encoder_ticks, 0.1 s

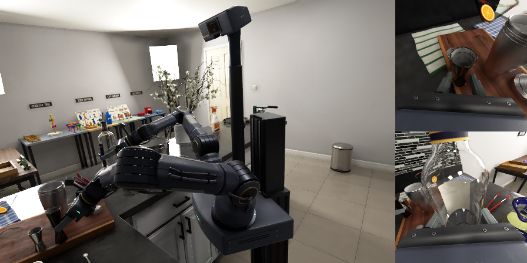R joints 76 50 91 122 47 -42 73, 557 -289 1131, 93 6 -37, 6 -100 -1, 73. L joints 10 59 44 94 57 -53 93, 658 48 1011, 79 -2 -62, -3 -100 0, 42. Torso joints 578. Base. Camera 298 778 1466, -19 -95 -25, -97 22 -8
2918,2620,3087,3437,2583,1575,2884,73,2161,2723,2546,3114,2695,1444,3101,42,578,0,0,2048

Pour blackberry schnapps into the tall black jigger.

2920,2617,3090,3438,2586,1576,2884,64,2156,2766,2528,3060,2672,1468,3092,42,578,0,0,2048
